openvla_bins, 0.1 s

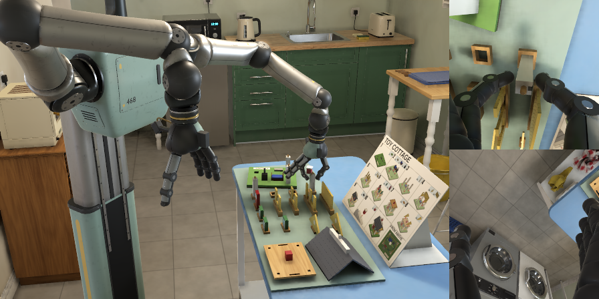R -79 76 1061, 2 92 39, 57 -33 75, 126, tips 0 -75 145, 23 74 147, 0 74 147, -23 74 147. L 340 104 1892, -4 92 38, 99 -1 12, 24, tips 0 22 145, 23 -101 131, 0 -20 146, -23 -103 129. Base. Camera 1722, -3 -92 -39

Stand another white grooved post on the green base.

128 128 128 128 128 128 255 128 128 128 128 128 128 128 128 128 128 128 128 128 128 128 128 128 128 35 128 127 128 128 128 128 128 129 128 128 128 128 128 128 128
